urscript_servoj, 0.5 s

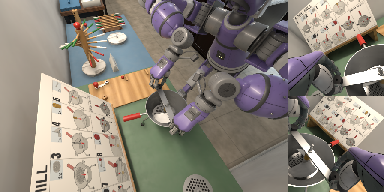R joints 146 31 -106 117 -111 77 -86, 519 -42 959, 0 1 -100, 100 -7 0, 20, tips 15 28 124, 24 62 125, 6 63 126, -10 40 62. L joints 133 47 -93 103 67 -71 57, 601 157 959, -1 0 -100, -100 6 1, 21, tips 15 -29 124, 24 -64 126, 7 -64 125, -10 -40 61. Torso joints 337. Base. Camera 823 220 1448, -35 -44 -83, -78 63 0
servoj([2.5514, 0.5362, -1.8533, 2.0401, -1.9424, 1.3475, -1.5034]) # right
rq_move(202) # right
set_thumb([0.015, 0.028, 0.124]) # right
set_index([0.024, 0.062, 0.125]) # right
set_middle([0.006, 0.063, 0.126]) # right
set_ring([-0.010, 0.040, 0.062]) # right
servoj([2.3148, 0.8164, -1.6308, 1.7935, 1.1756, -1.2325, 0.9950]) # left
rq_move(200) # left
set_thumb([0.015, -0.029, 0.124]) # left
set_index([0.024, -0.064, 0.126]) # left
set_middle([0.007, -0.064, 0.125]) # left
set_ring([-0.010, -0.040, 0.061]) # left
set_torso([0.337])
set_base([0.000, 0.000, 0.0000])

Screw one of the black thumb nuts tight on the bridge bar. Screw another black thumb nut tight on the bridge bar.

servoj([2.5313, 0.2218, -1.8670, 1.7126, -1.6399, 1.8130, -0.7230]) # right
rq_move(242) # right
set_thumb([0.016, 0.039, 0.121]) # right
set_index([0.023, 0.058, 0.124]) # right
set_middle([0.006, 0.055, 0.123]) # right
set_ring([-0.010, 0.041, 0.058]) # right
servoj([2.1780, 0.8275, -1.4646, 1.4777, 1.8226, -1.1060, -0.4067]) # left
rq_move(241) # left
set_thumb([0.016, -0.039, 0.121]) # left
set_index([0.023, -0.057, 0.124]) # left
set_middle([0.006, -0.059, 0.124]) # left
set_ring([-0.010, -0.041, 0.057]) # left
set_torso([0.338])
set_base([0.000, 0.000, 0.0001])
